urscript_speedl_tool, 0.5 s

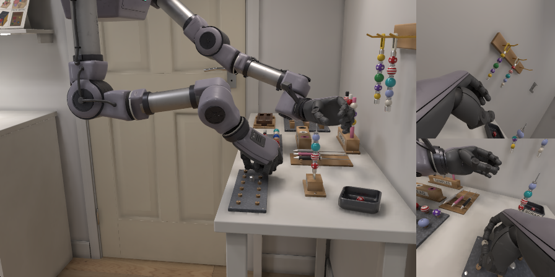R 124 324 914, 3 90 44, 98 7 -21, 1, tips 15 35 108, 22 57 109, 5 43 69, -12 41 61, -27 38 55. L 296 196 917, -17 19 -97, -93 29 22, 21, tips 15 -29 125, 22 -65 126, 5 -65 125, -12 -65 122, -32 -65 109. Base. Camera 338, -1 25 97, 100 2 0

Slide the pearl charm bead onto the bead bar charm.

speedl(in_tool([0.014, 0.012, -0.080, -0.02, 0.00, 0.04]), a=5) # right
rq_move(255) # right
set_thumb([0.000, 0.000, 0.000]) # right
set_index([0.000, 0.000, 0.000]) # right
set_middle([0.000, 0.000, 0.000]) # right
set_ring([0.000, 0.000, 0.000]) # right
set_little([0.000, 0.000, 0.000]) # right
speedl(in_tool([0.000, 0.000, 0.000, 0.00, 0.00, 0.00]), a=5) # left
rq_move(201) # left
set_thumb([0.000, 0.000, 0.000]) # left
set_index([0.000, 0.000, 0.000]) # left
set_middle([0.000, 0.000, 0.000]) # left
set_ring([0.000, 0.000, 0.000]) # left
set_little([0.000, 0.000, 0.000]) # left
set_base([0.000, 0.000, 0.000])
